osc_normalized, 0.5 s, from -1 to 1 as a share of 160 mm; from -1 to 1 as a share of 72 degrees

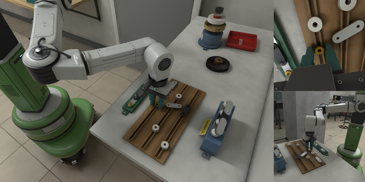R 752 -291 28, 0 0 -100, 87 -50 0, 29. Base. Camera 728 -751 593, -8 68 -73, 100 7 -5

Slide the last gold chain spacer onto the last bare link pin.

[0.000, 0.000, 0.000, 0.000, 0.000, 0.000, 1.00, 0.000, 0.000, 0.000]
